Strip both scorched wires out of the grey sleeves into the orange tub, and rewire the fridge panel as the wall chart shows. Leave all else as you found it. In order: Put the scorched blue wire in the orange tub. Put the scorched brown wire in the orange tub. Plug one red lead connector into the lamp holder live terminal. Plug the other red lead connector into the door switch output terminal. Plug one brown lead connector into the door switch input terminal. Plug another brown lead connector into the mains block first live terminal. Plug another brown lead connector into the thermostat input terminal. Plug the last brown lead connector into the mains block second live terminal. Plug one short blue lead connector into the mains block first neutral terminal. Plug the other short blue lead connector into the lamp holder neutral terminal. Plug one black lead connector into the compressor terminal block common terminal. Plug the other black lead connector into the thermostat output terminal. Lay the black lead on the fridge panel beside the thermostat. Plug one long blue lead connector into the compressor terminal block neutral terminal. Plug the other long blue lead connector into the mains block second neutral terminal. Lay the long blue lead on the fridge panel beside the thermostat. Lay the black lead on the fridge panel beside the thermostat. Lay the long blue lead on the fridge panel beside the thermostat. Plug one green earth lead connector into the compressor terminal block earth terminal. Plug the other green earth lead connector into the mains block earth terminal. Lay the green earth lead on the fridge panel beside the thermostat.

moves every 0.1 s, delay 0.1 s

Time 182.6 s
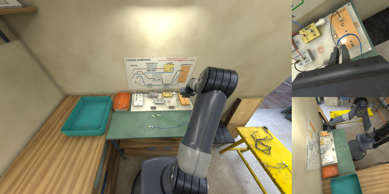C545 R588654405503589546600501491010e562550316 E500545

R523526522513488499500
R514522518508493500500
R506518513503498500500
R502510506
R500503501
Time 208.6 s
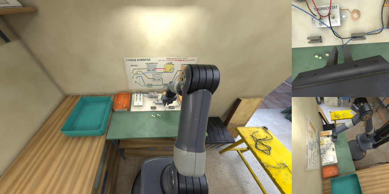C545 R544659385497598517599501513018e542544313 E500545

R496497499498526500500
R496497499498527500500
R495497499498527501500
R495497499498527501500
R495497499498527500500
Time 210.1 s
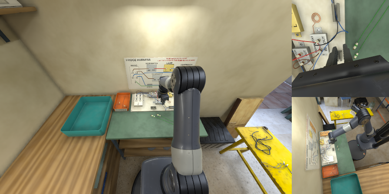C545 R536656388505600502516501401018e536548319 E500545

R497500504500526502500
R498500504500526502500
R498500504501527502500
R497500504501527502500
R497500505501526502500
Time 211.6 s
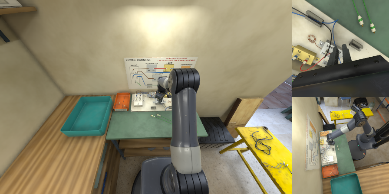C545 R534661394506599510435511425014e535551321 E500545

R507508495514504489500
R507508495514504489500
R506508496514504490500
R507511500510503493497
R508513504505502496497
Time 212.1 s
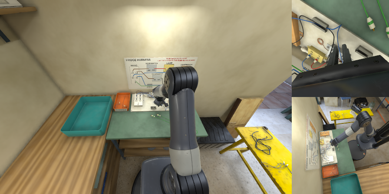C545 R537667392526591532435541436011e530549319 E500545

R508513506
R507511506
R506510504
R504508503
R502505501
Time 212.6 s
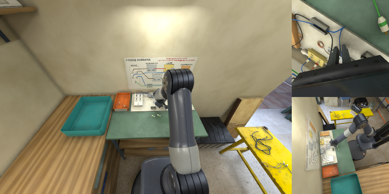C545 R540673395528590532435542437011e531554324 E500545

R501501500
hold
R500499499500500500497
R500499499
hold
R501499499500500500497
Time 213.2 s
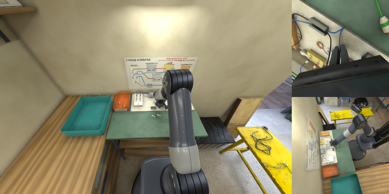C545 R541674395528590532435542437006e531554324 E500545

hold
hold
hold
hold
R496496496497495501500
R492492493494489501500
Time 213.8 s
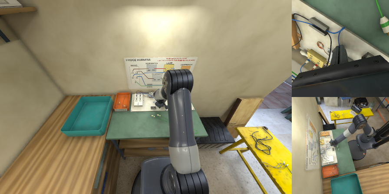C545 R540673395526591531437541434002e531554324 E500545

R493493493492486501500
R495496495491485501500
R496496497490484501500
R496496497490483501500
R497497496490484501500
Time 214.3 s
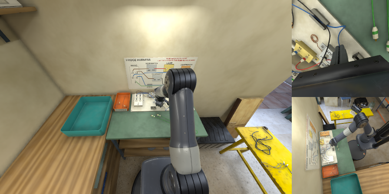C545 R536670393517596522459527413002e532552322 E500545

R497497496490484500500
R496497497490484501500
R495497497491484501500
R496498497491484501500
R495498497490484501500
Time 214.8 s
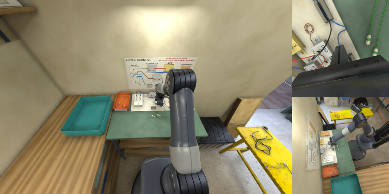C545 R534669391511599508488509401002e533554324 E500545

R492496496492487501500
R490495496495491500500
R494497497498496500500
R498499498
hold
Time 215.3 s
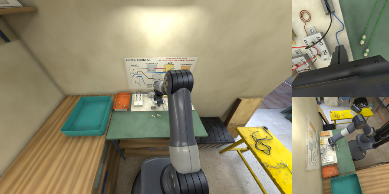C545 R530668390510599501502501400002e532555325 E500545

hold
hold
R501501500500494495500
R500502501501489491500
R499504501502487489500
R500505501502488488500
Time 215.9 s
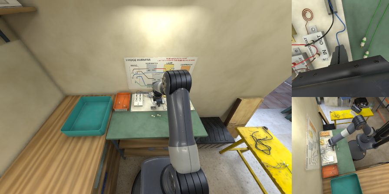C545 R530669390518598503513501401002e528556325 E500545

R499508501502490489500
R499509500503493491500
R500511499502497493500
R501510498501499495500
R501506499
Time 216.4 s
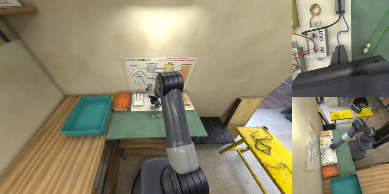C545 R530674391535593510526501403002e523560327 E500545

hold
hold
hold
R499499496500505502500
R499499493500510504500
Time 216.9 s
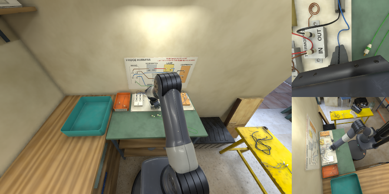C545 R530675390535593509523501403002e523560328 E500545

R499499492499511504500
R499500492499510504510
R499500494500507503500
hold
hold
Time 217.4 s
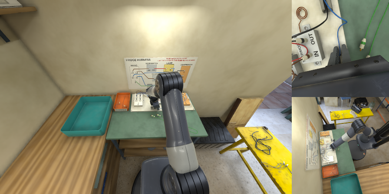C545 R529676387530595504509501400012e524559327 E500545

R500496500500500500506
R499480500500502501500
R497465501500505503500
R494466502500509505500
R492475504500513507500
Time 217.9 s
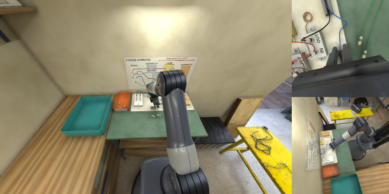C545 R527664388526596502501501400018e525554323 E500545

R490481505500516508500
R489483506500517509500
R487486507501516509500
R485488507502516509500
R484489507503516508500
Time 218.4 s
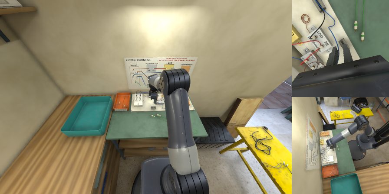C545 R520656392510599497471500404018e527553323 E500545

R484489508503515508500
R484492508503513507500
R485495508502510505500
R490498504
R497499501
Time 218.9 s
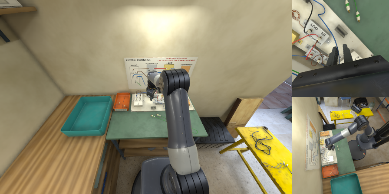C545 R512652396500600500452500412018e527554323 E500545

hold
hold
R505501498503496505496
R509502497504492509500
R511502496504491510500
R511503496505490511500
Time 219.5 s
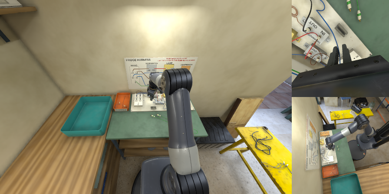C545 R515653396491600504459499409014e531552321 E500545

R511503496505490511500
R510502496504491510500
R506500497502494506500
R502499499501498502500
hold
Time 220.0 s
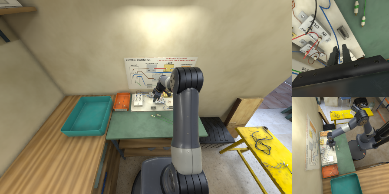C545 R519655394475596508473501404014e536550320 E500545

hold
R501499499500500500496
hold
R501499499500500500497
hold
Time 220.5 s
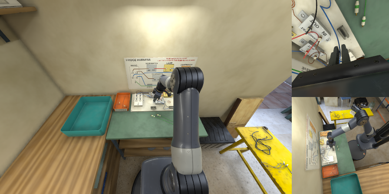C545 R519655394475596508473501404004e537550320 E500545

R500500499500500500497
hold
hold
hold
R492503496500497499500
R483507493499495498506
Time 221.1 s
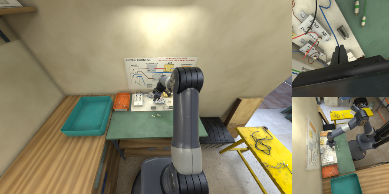C545 R518655394475596508474501404001e536550321 E500545

R480510492499494497500
R481511493500493497500
R483513493500493496500
R485515493499494496500
R488518495499495495500
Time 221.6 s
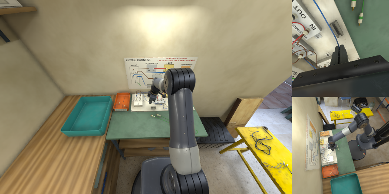C545 R508662391480598503486501401002e529553323 E500545

R491518496500495495500
R495511498
R499503498500499499500
R501499499
hold
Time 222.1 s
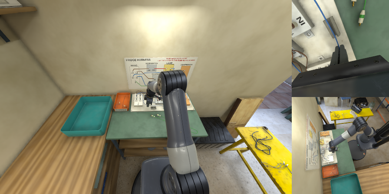C545 R505668390486599502491501400002e526556325 E500545

R501499500500499501500
R501502500500497504500
R501506499500496507500
R501507499501496507500
R502507500501496506500
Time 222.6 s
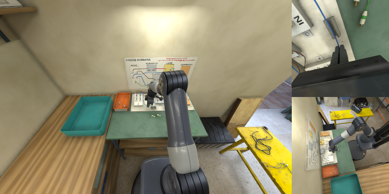C545 R505670390478598501497501400002e528557326 E500545

R502508499500497505500
R502508499500497503500
R502507499500498502500
R502507499500498502500
hold
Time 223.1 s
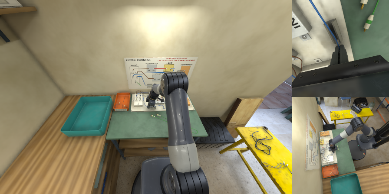C545 R506675390472596500502500400002e530560329 E500545

R501501499
hold
hold
R500499499501501507500
R499498500503502513500
R500498503504506510500
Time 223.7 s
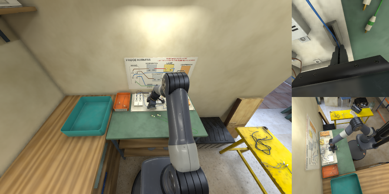C545 R506675390463593502501503400002e533561329 E500545

R500499506503511503500
R500499508502514498500
R500499508502514496523
R500499505502508497500
hold
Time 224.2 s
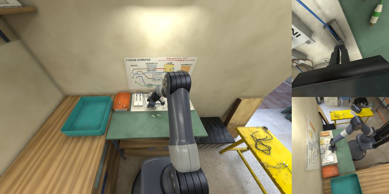C545 R505675394465593514480507402016e532559328 E500545

hold
R502496498
R507482497500501499500
R514468496499501498496
R518465495497502493500
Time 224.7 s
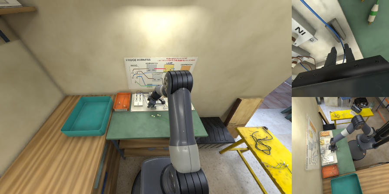C545 R508668393467593514479507402024e533554324 E500545

R520470495495504489500
R524477495494504487497
R529484496494504486500
R531491497494504486500
R531495497494503487500
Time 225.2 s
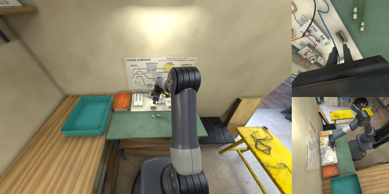C545 R522657391491599505473503404018e534549319 E500545

R527500498495502491500
R519504499498501496500
R510504499499501498500
hold
hold
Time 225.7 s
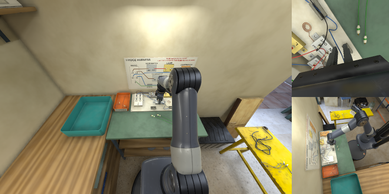C545 R531658391500600500471500404018e535551321 E500545

R500499499
hold
R501499499501499501497
R503501499501496505500
R506503499501493510497
R507503499502491512500
